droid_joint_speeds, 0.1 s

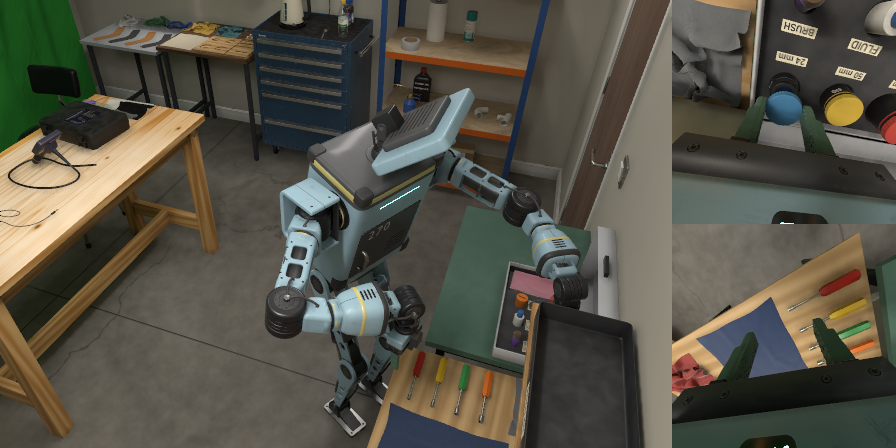R joints 102 56 -97 121 85 -83 53, 392 -245 978, 1 0 -100, -22 98 0, 70. L joints 95 16 -92 51 82 -79 63, 631 176 921, 8 4 -100, -46 89 0, 43. Torso joints 491. Base. Camera 959 -985 2192, -58 51 -63, 66 75 0

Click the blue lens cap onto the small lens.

[0.00, 0.00, 0.00, 0.01, 0.00, 0.00, 0.01, 0.37, -0.02, -0.02, 0.00, -0.04, -0.01, 0.02, -0.02, 0.69, 0.000, 0.000, 0.000, 0.00]
